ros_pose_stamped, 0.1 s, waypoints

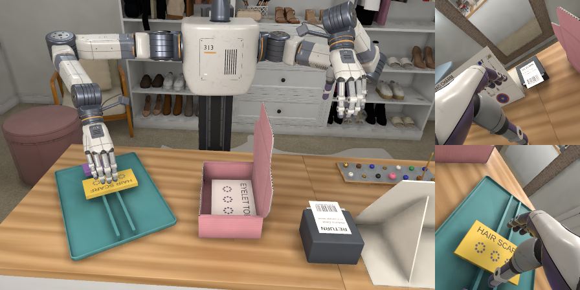R 505 -363 82, 0 0 -100, 92 39 0, 94, tips 15 -7 124, 21 101 125, 4 102 125, -12 102 121, -28 101 104. L 559 260 304, 0 0 -100, -100 0 0, 96, tips 15 12 123, 21 -106 124, 4 -106 125, -13 -107 122, -28 -104 102. Base. Camera 1300 -114 629, -86 8 -51, 8 100 2
right_pose: {position: {x: 0.5050, y: -0.3634, z: 0.0817}, orientation: {x: 0.554, y: 0.832, z: -0.001, w: 0.001}}
right_gripper: {position: 0.0937}
right_thumb: {thumb_x: 0.0153, thumb_y: -0.0073, thumb_z: 0.1238}
right_index: {index_x: 0.0211, index_y: 0.1014, index_z: 0.1250}
right_middle: {middle_x: 0.0041, middle_y: 0.1016, middle_z: 0.1255}
right_ring: {ring_x: -0.0125, ring_y: 0.1019, ring_z: 0.1214}
right_little: {little_x: -0.0279, little_y: 0.1010, little_z: 0.1041}
left_pose: {position: {x: 0.5593, y: 0.2600, z: 0.3045}, orientation: {x: -0.707, y: 0.707, z: 0.000, w: 0.000}}
left_gripper: {position: 0.0960}
left_thumb: {thumb_x: 0.0151, thumb_y: 0.0120, thumb_z: 0.1231}
left_index: {index_x: 0.0211, index_y: -0.1057, index_z: 0.1242}
left_middle: {middle_x: 0.0040, middle_y: -0.1062, middle_z: 0.1253}
left_ring: {ring_x: -0.0125, ring_y: -0.1069, ring_z: 0.1215}
left_little: {little_x: -0.0281, little_y: -0.1044, little_z: 0.1022}
base: {forward: 0.0000, left: 0.0000, turn_left: 0.000}

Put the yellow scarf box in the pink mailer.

right_pose: {position: {x: 0.5097, y: -0.3638, z: 0.0539}, orientation: {x: 0.554, y: 0.832, z: -0.001, w: 0.001}}
right_gripper: {position: 0.0934}
right_thumb: {thumb_x: 0.0152, thumb_y: -0.0074, thumb_z: 0.1238}
right_index: {index_x: 0.0211, index_y: 0.1015, index_z: 0.1250}
right_middle: {middle_x: 0.0041, middle_y: 0.1010, middle_z: 0.1249}
right_ring: {ring_x: -0.0125, ring_y: 0.1018, ring_z: 0.1214}
right_little: {little_x: -0.0277, little_y: 0.1010, little_z: 0.1043}
left_pose: {position: {x: 0.5600, y: 0.2604, z: 0.3034}, orientation: {x: -0.707, y: 0.707, z: 0.000, w: 0.000}}
base: {forward: -0.0001, left: -0.0007, turn_left: 0.000}
